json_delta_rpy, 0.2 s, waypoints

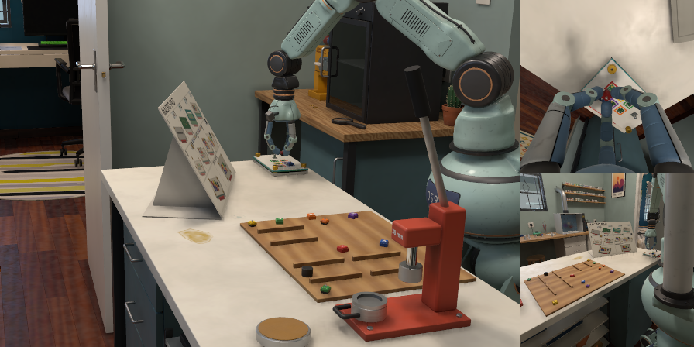R 322 -440 71, -1 1 -100, 25 -97 -1, 15, tips 0 -15 147, 12 8 146, -15 7 146. Base. Camera 1094 1587 590, -32 -91 -26, -95 32 2

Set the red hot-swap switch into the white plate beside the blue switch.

{"arm": {"position": {"x": -1.3, "y": -14.9, "z": -15.0}, "rotation": {"roll": -0.5, "pitch": -0.1, "yaw": -0.5}, "grip": 0.00, "thumb": {"thumb_x": 0.0, "thumb_y": 2.9, "thumb_z": -1.3}, "index": {"index_x": -3.3, "index_y": -1.6, "index_z": -1.6}, "middle": {"middle_x": 3.8, "middle_y": -2.4, "middle_z": -1.9}}}
